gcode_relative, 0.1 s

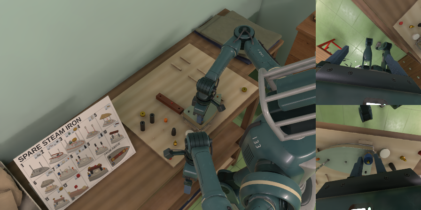R 340 -186 89, 0 0 -100, 12 99 0, 32. L 299 186 265, 0 0 -100, 0 -100 0, 110. Base. Camera 245 739 1361, 18 -58 -79, -95 -31 0

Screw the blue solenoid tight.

T1 G91 G1 X0.3 Y0.0 Z-0.2 A0.0 B0.0 C12.5 S32.3
